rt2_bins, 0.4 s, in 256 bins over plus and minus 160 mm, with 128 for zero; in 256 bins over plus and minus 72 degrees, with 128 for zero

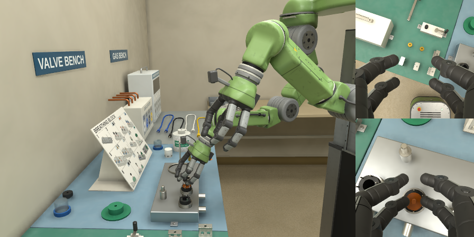R 577 -115 949, 57 1 -82, 1 -100 0, 15, tips 19 -15 146, 18 16 147, -18 16 147, -18 -16 147. L 572 197 1200, 49 0 -87, 0 -100 0, 44, tips 18 30 146, 18 -30 147, -18 -30 147, -18 30 147. Base. Camera 797 769 1407, -22 -94 -25, -97 24 -3

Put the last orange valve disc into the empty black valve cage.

0 128 128 138 128 128 128 224 128 128 128 128 128 128 128 128 128 128 128 128 128 128 128 128 128 128 167 128 128 128 128 128 128 128 128 128 128 128 128 128 128 128
